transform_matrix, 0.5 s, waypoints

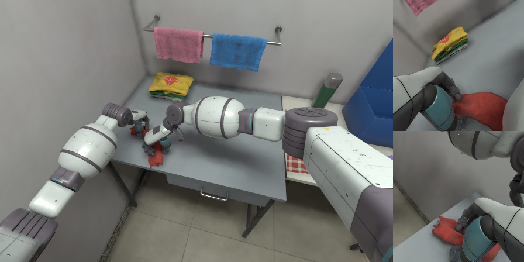R 632 177 802, 0 0 -100, -8 100 0, 36, tips 21 29 153, 30 86 154, 5 86 154. L 761 274 803, 0 1 -100, -99 14 1, 36, tips 21 -30 153, 30 -86 155, 6 -86 155. Base. Head 0 49. Camera 111 0 1542, 66 0 -75, 0 -100 0
right matrix: -0.997 -0.078 0.003 0.632 -0.078 0.997 -0.003 0.177 -0.003 -0.003 -1.000 0.802; gripper: 0.036; thumb: 0.021 0.029 0.153; index: 0.030 0.086 0.154; middle: 0.005 0.086 0.154
left matrix: -0.137 -0.991 -0.005 0.761 -0.991 0.136 0.010 0.274 -0.009 0.006 -1.000 0.803; gripper: 0.036; thumb: 0.021 -0.030 0.153; index: 0.030 -0.086 0.155; middle: 0.006 -0.086 0.155
base: 0.000 0.000 0.000
head: -0.001 0.849

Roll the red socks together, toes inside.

right matrix: -0.997 -0.078 0.002 0.632 -0.078 0.997 -0.005 0.177 -0.002 -0.005 -1.000 0.801; middle: 0.005 0.086 0.155
left matrix: -0.137 -0.991 -0.008 0.760 -0.991 0.137 0.008 0.273 -0.007 0.009 -1.000 0.801; gripper: 0.037; thumb: 0.021 -0.029 0.153; middle: 0.005 -0.087 0.154
base: -0.014 -0.003 -0.030
head: 0.000 0.848
